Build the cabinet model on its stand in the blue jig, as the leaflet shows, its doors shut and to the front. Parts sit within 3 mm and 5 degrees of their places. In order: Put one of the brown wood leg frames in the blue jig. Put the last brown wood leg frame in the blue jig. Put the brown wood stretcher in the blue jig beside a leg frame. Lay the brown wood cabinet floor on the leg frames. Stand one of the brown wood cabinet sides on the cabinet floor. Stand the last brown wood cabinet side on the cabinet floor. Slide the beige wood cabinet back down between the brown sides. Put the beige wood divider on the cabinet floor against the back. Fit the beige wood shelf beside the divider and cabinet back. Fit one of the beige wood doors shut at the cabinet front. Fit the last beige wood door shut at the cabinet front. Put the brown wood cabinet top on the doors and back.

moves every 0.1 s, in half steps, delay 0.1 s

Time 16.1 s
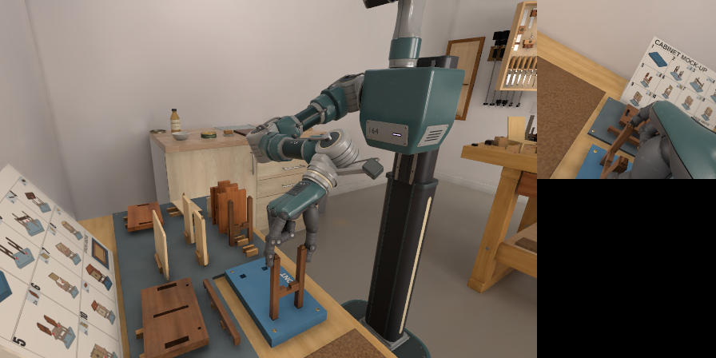C519 R512574355492596474415480452042t515508624i515586625m506545562r490542556l478542551e500543454

R503514499
R502516501
R502510501
hold
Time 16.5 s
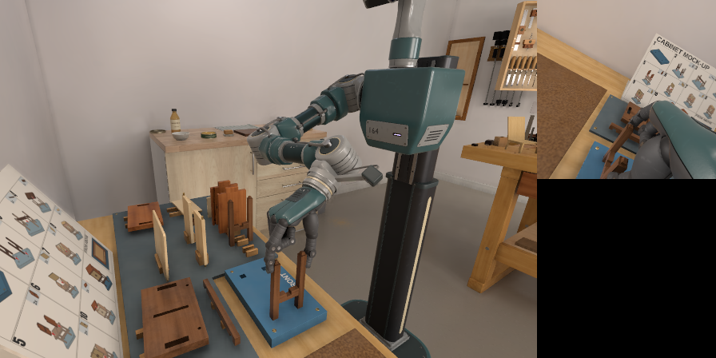C519 R512577355492596474415480452042t515508624i515586625m506545562r490542556l478542551e501544454

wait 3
R503502499
hold
hold
Rt501514499i501486499
Rt500499500i500499500
Ri500501500
Rt500499500i500501500
Rt500499500i500502500
Rt500498500i500502500
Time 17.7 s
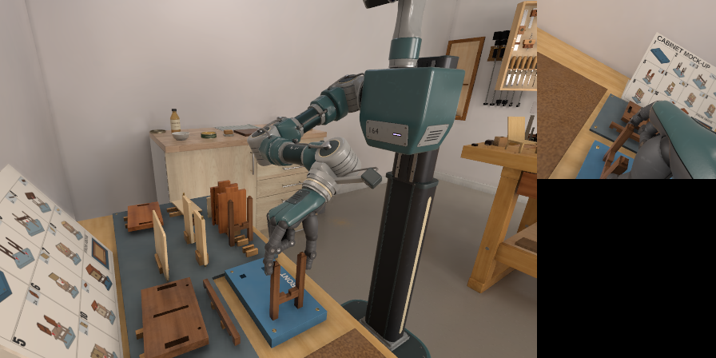C519 R512578355492596474415480452046t515506624i514588625m506545562r490542556l478542551e501545454

Rt500491500i500508500m500499504r500500503l500499503
Rm500499506r500499504
Rt500494500m500501507r500497504l501498506
Rm500500506r500499505l500499503
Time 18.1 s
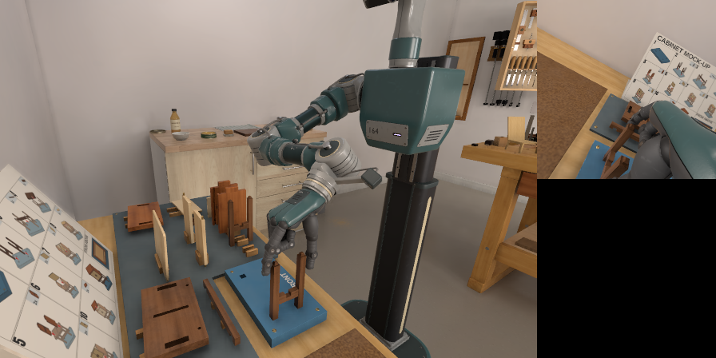C519 R512578355492596474415480452056t515499624i514595625m506544566r490542558l478541553e501545454

Rm500500505l500500503
Ri501500500m500499504r500500504l500500502
Rr500500502
Rr500500502
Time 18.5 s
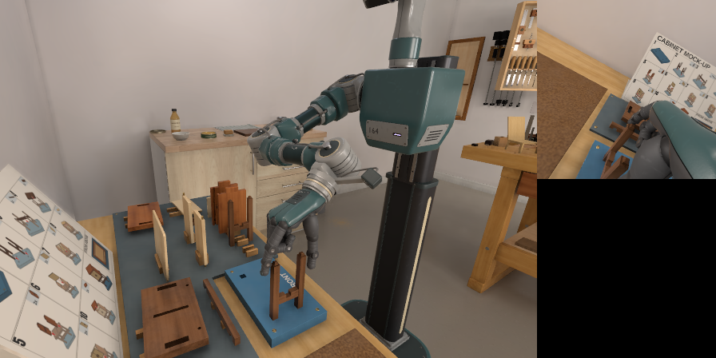C519 R512578355492596474415480452058t515497624i515597625m506544573r490540564l478540557e501545454

Rr500500502l501500501
R502486501t501498500i500502500e495488497
R502460501e491476492
R497434505501500503500l500499501e487468494
R491420518501500505500e482462503
